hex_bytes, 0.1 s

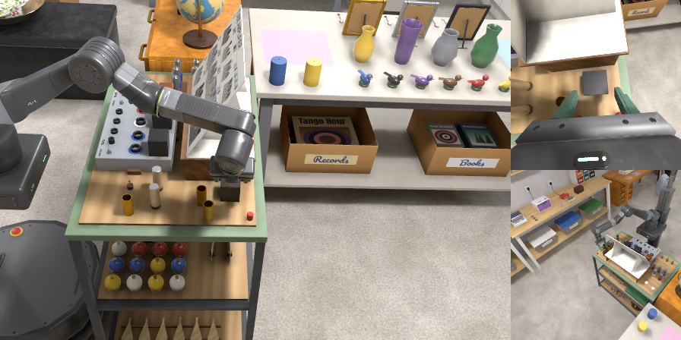R 2 961 998, -1 87 50, 100 0 1, 69. Base. Camera 1068, 5 68 73, 100 -7 0

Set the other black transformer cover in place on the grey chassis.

7FF7FE82D800800800606800800800
